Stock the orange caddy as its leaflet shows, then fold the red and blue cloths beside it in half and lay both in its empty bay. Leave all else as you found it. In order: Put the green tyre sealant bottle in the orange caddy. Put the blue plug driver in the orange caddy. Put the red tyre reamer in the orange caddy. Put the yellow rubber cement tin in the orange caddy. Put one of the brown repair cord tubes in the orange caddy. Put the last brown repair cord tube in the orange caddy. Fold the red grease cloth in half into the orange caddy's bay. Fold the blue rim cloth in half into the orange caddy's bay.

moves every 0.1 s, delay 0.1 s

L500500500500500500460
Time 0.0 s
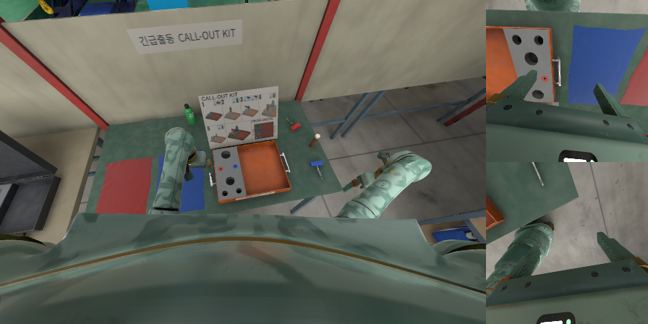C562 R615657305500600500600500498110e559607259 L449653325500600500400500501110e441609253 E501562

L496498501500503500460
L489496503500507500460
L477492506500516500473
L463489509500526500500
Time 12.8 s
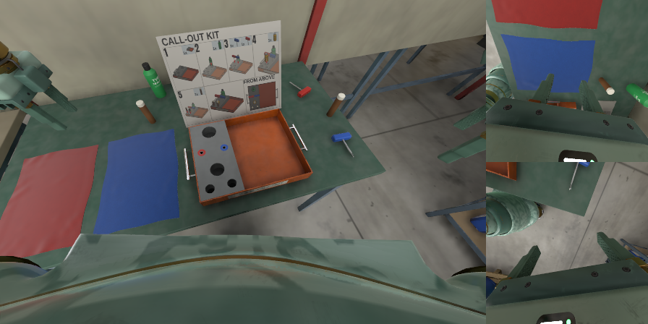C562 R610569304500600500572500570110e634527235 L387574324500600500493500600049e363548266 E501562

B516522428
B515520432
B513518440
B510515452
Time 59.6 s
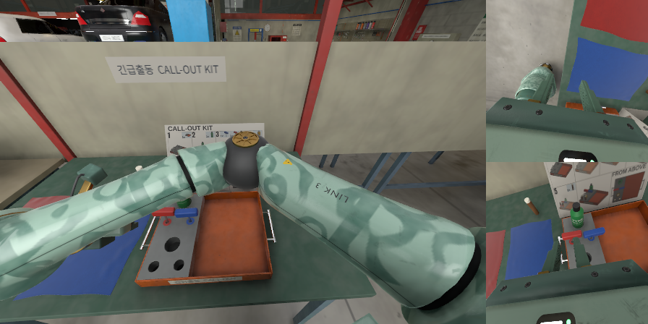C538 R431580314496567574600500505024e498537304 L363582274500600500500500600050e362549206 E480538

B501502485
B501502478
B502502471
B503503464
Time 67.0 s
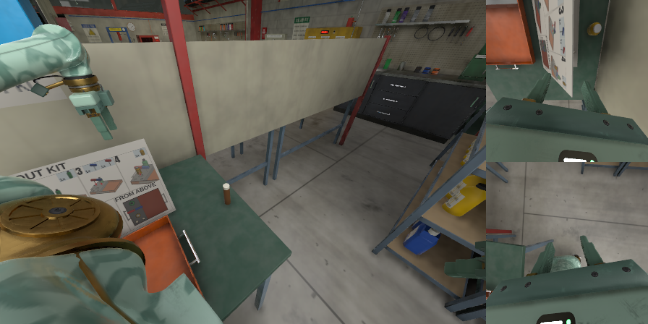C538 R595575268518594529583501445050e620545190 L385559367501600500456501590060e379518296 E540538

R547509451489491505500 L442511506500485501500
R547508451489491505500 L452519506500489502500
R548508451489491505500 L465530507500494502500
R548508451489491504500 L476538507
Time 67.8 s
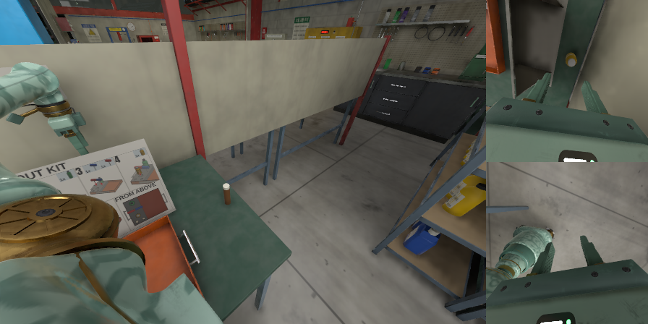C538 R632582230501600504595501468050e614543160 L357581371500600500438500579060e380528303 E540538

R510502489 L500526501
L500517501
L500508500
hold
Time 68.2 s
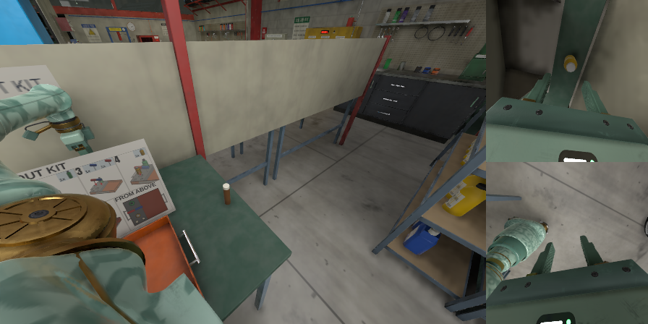C538 R636582226500600500595500470050e613543159 L357591372500600500439500579060e380530303 E540538

hold
hold
hold
L500503501500500500496
L499509502
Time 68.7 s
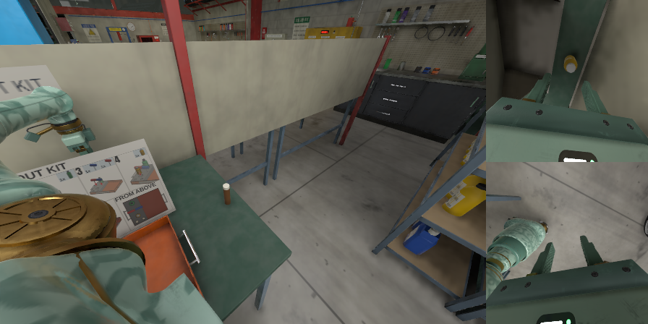C538 R636582226500600500595500470050e613543159 L357592372500600500439500579056e380530304 E540538

L498518504
L497524506
L498528507
L497529505
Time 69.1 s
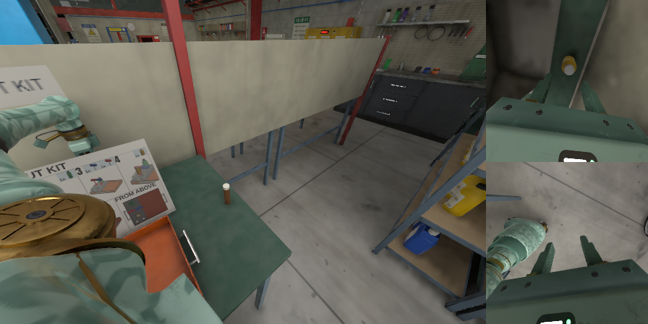C538 R636582226500600500595500470050e613543159 L356601374500600500439500579056e382534308 E540538

L498527503
L498523502
L499517501
L499511501
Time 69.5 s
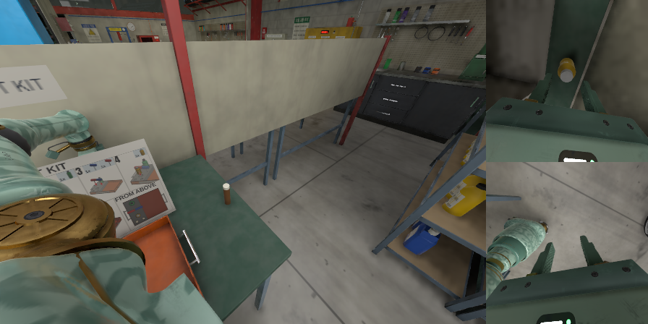C538 R636582226500600500595500470050e613543159 L355611375500600500439500579056e384537312 E540538

L500504500
hold
hold
hold
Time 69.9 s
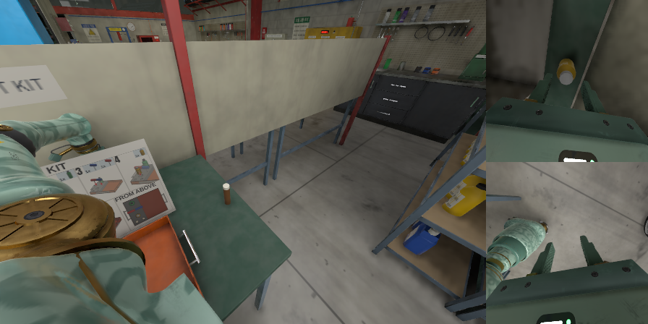C538 R636582226500600500595500470050e613543159 L355612375500600500439500579056e384537312 E540538

L500506500500500500490
L501513499
L501515500
L501514499
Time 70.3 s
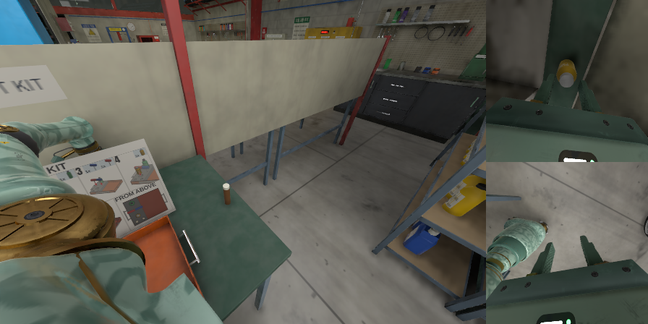C538 R636582226500600500595500470050e613543159 L355616375500600500439500579046e385539313 E540538

L500508499
hold
hold
L500500500500500500460
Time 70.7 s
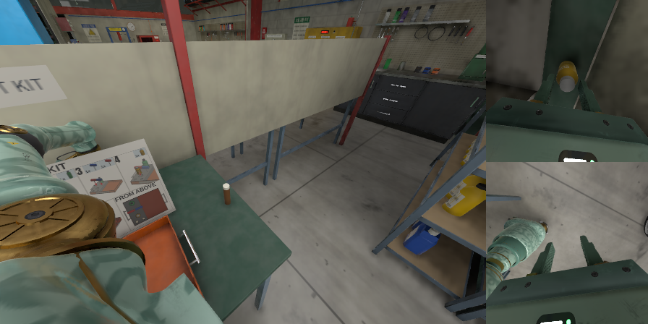C538 R636582226500600500595500470050e613543159 L355619375500600500439500579046e386539314 E540538

L500500500500500500460
L500500500500500500466
hold
R500499500 L500501500
L500497500
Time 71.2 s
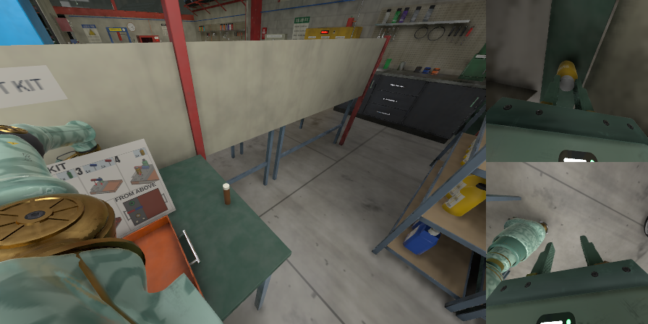C538 R636582226500600500595500470050e613543159 L355618375500600500439500579026e385539314 E540538

L500493500
L500489499
L500488499
L500492499
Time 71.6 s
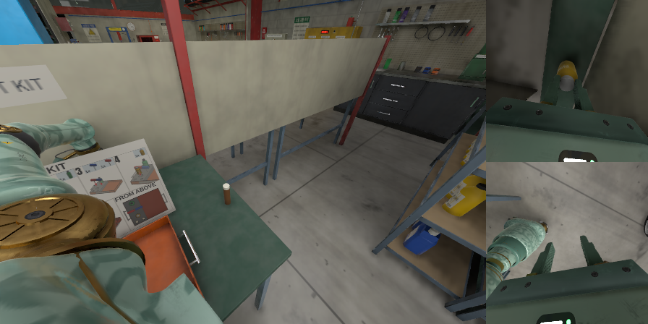C538 R636582226500600500595500470050e613543159 L356615375500600500439500579026e384538312 E540538

hold
hold
L500493499
L501485499
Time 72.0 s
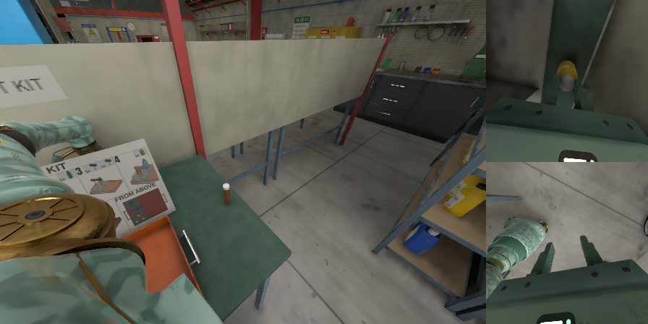C538 R636582226500600500595500470050e613543159 L356614375500600500439500579026e384537311 E540538

R500500499500500501500 L501472498
L502462498e493491487
L502455497e493491487
L502453497e495491489
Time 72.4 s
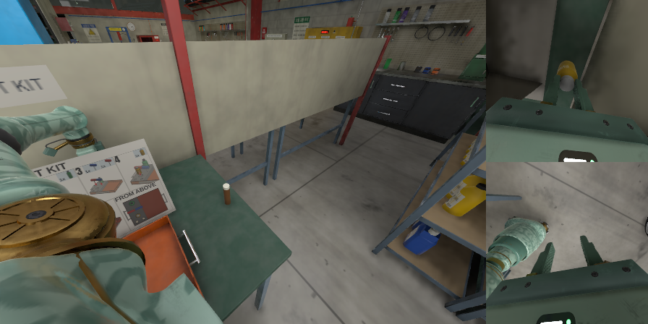C538 R636582226499600500595501470050e613543159 L356601374500600500439500579026e381534307 E540538

L503451496
L506449495
L508445493
L510443491
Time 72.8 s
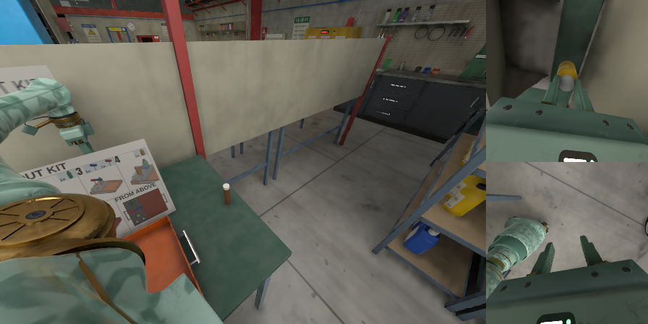C538 R636582226500600500595500470050e614543159 L358581373499600500439500579026e380528303 E540538

L512443490
L513443489
L516445487
L519448484
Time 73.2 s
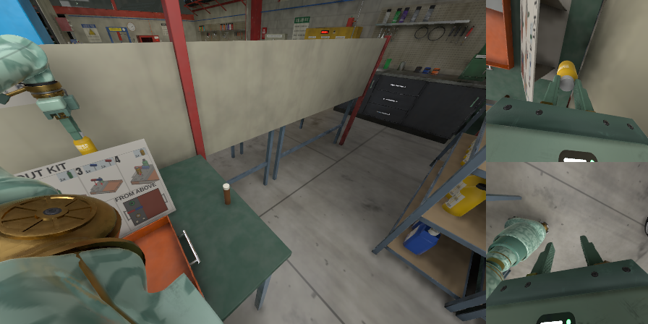C538 R636582226500600500595500470050e614543159 L362557368499600500439499579026e381518299 E540538

L527460477e500473476
L536474470e496479466
L544489465500501499500
L550500465499503498500
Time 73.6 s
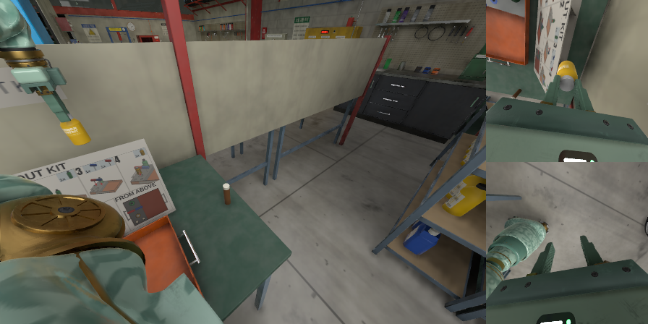C538 R636582226500600500595500470050e613543159 L375543358498600501439498579026e379508287 E540538

L555511475499509498500
L558519487499515498500e496507495
L560525498499519498500e496515512
L561528503499522499500e498518524
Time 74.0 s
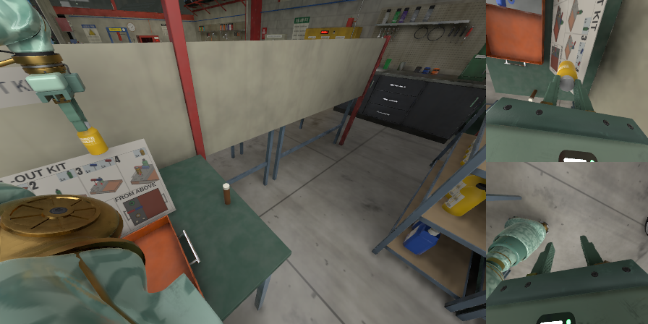C538 R636582226500600500595500470050e613543159 L397548350499600501451499587026e378510283 E540538

L562529505499524499500e501520532
L561529505499524499500e504521537
L560528505499523499500e508521540
L556526505500521499500e511523541
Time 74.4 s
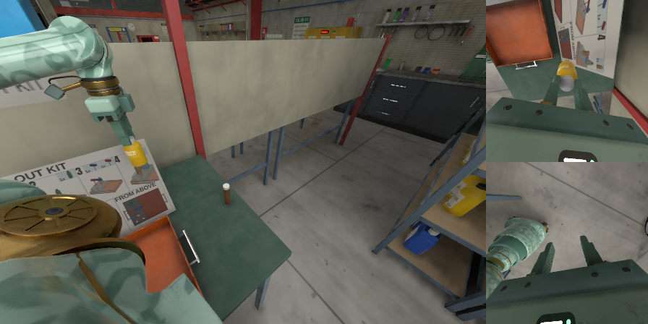C538 R636582226500600500595500470050e613543159 L422560352499600500482500598026e379518297 E540538

L543520504500516499500e511519533
L528513502500511499500
L514506500500506499500
L505502499
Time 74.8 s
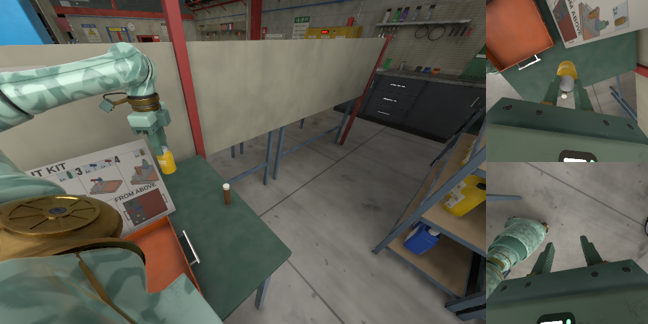C538 R636582226500600500595500470050e613543159 L437567353499600500503500600026e383524307 E540538

hold
hold
hold
B499500504
B497500513
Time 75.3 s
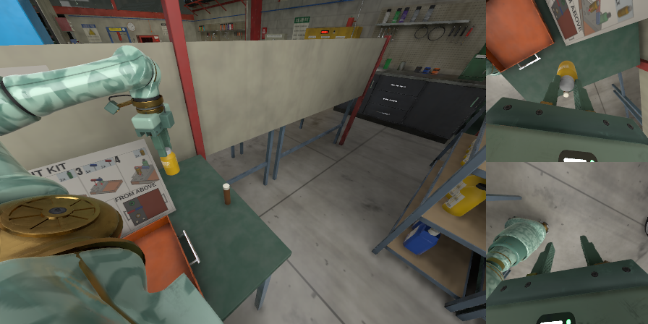C538 R636582226500600500595500470050e613543159 L438567353500600500504500600026e383524307 E540538

B495500523
B493500532
B492499541
B490499550
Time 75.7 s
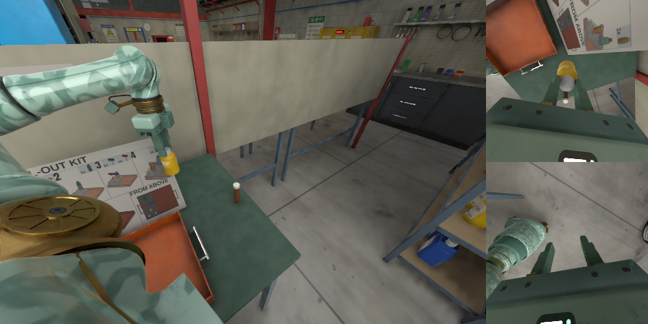C538 R636582226500600500595500470050e614543159 L438567353500600500504500600026e383524307 E540538

B488499558
B486499565
B485499571
B485498575
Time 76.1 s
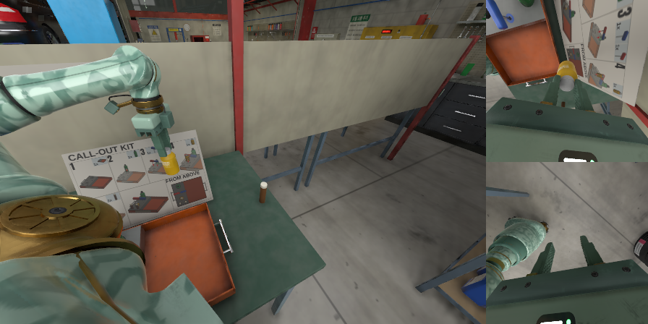C538 R636582226500600500595500470050e614543159 L438567353500600500504500600026e383524307 E540538

B484498580
B483498583
B482498585
B482498586
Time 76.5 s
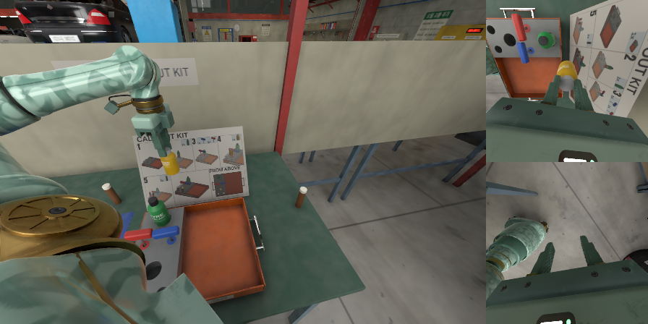C538 R636582226499600500595501470050e613543159 L438567353500600500504500600026e383524307 E540538

B482499585
B483499583
B483498581
B484498576
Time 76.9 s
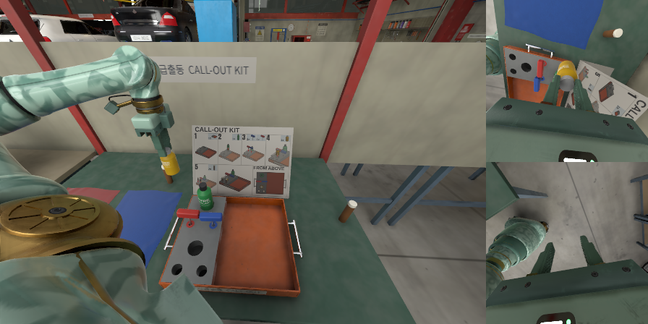C538 R636582226500600500595500470050e614543159 L438567353500600500504500600026e383524307 E540538

B485498572
B487499565
B488499559
B489499551
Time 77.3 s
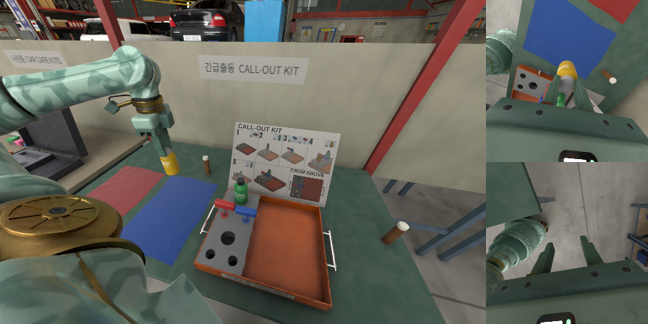C538 R636582226500600500595500470050e614543159 L438567353500600500504500600026e383524307 E540538

B491499543
B493500533
B495500524
B497500515
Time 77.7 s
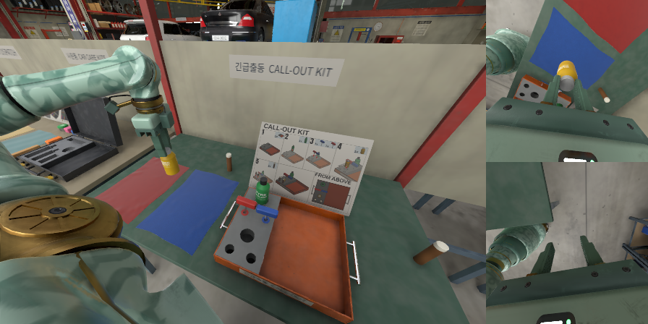C538 R636582226500600500595500470050e614543159 L438567353500600500504500600026e383524307 E540538

hold
hold
hold
hold
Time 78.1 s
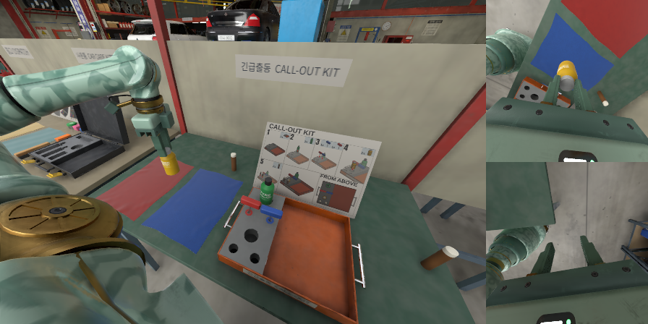C538 R636582226500600500595500470050e613543159 L438567353500600500504500600026e383524307 E540538

hold
L507502496500505500500
L517505491500510500500
L533511483500519500500
L546515477500527500500
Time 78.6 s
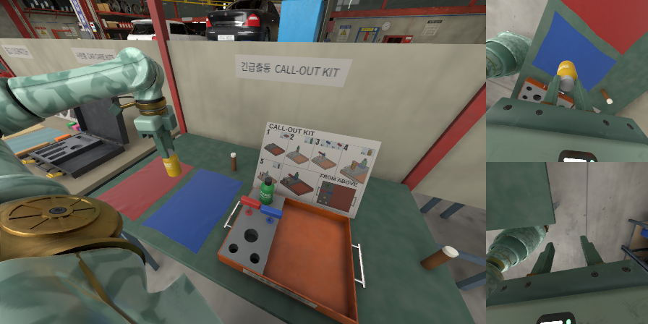C538 R636582226500600500595500470050e614543159 L443569351500600501513500599026e385526311 E540538

L554518473499532500500
L556520471499533499500
L557522471499534499500
L556523471500534499500e551545539
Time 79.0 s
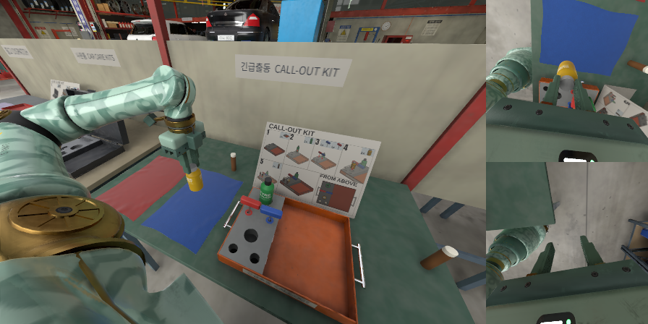C538 R636582226500600500595500470050e613543159 L465577340500600500556500583026e399542328 E540538

L555526472500534499500e555538532
L554528472500534500500e556530526
L553530472499534500500e558527520
L551530474499532499500
